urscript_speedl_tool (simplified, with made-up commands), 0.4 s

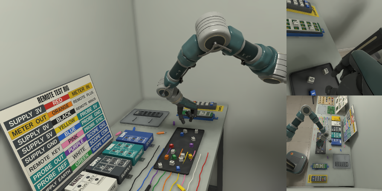R 162 475 995, 0 100 6, 95 -2 32, 11, tips 15 28 124, 15 65 125, 6 43 74, -10 40 66, -22 39 60. Base. Camera 561, -3 32 95, 100 10 0

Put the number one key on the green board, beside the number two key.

speedl(in_tool([-0.229, -0.166, 0.018, -0.01, -0.07, 0.85]), a=5)
rq_move(227)
set_thumb([0.000, 0.000, 0.000])
set_index([0.000, 0.000, 0.000])
set_middle([0.000, 0.000, 0.000])
set_ring([0.000, 0.000, 0.000])
set_little([0.000, 0.000, 0.000])
set_base([0.000, 0.000, 0.000])
